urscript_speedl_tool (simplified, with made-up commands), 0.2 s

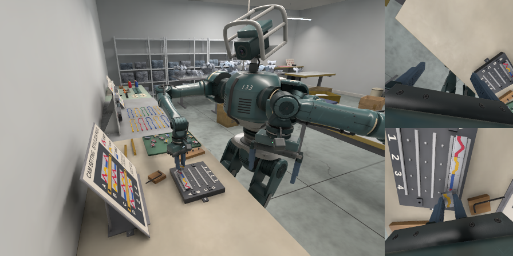R -59 503 761, 0 100 0, -74 0 -67, 21. L 237 342 481, 0 100 0, -82 0 57, 110. Base. Camera 574, 0 38 92, 100 0 0

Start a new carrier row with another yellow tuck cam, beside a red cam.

right: speedl(in_tool([0.283, 0.022, 0.006, 0.00, -0.03, 0.90]), a=5)
right: rq_move(227)
left: speedl(in_tool([0.000, 0.000, 0.000, 0.00, 0.00, 0.00]), a=5)
left: rq_move(0)
set_base([0.000, 0.000, 0.00])
